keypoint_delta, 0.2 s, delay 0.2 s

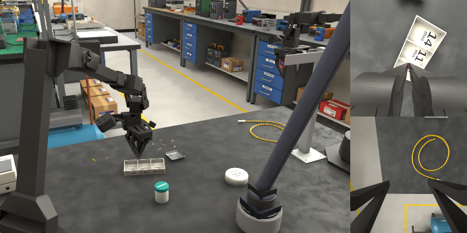R 433 315 1134, 1 100 -4, -88 -1 -47, 66. L -110 467 795, -1 100 -4, 48 -3 -88, 2. Camera 513, 0 40 92, 100 -1 0

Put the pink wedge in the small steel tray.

R500500500 L575494537502501510505501501
